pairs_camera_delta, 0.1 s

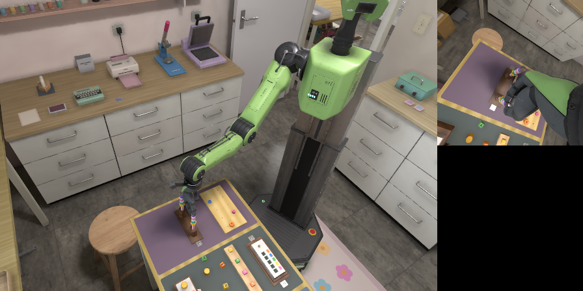R -99 252 1130, 20 96 22, -35 -14 93, 8, tips 15 35 124, 23 58 125, 6 59 125, -10 42 58. Base. Camera 1925, 5 -71 -70

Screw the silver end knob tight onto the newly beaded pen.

position x=+1 y=+1 z=+0 rotation rx=+1.4 ry=+18.5 rz=+16.3 grip=-8 thumb thumb_x=+1 thumb_y=+7 thumb_z=-2 index index_x=-1 index_y=-2 index_z=-1 middle middle_x=+0 middle_y=-3 middle_z=-1 ring ring_x=+0 ring_y=-1 ring_z=-1 | base forward=+0 left=+0 turn_left=+0.0
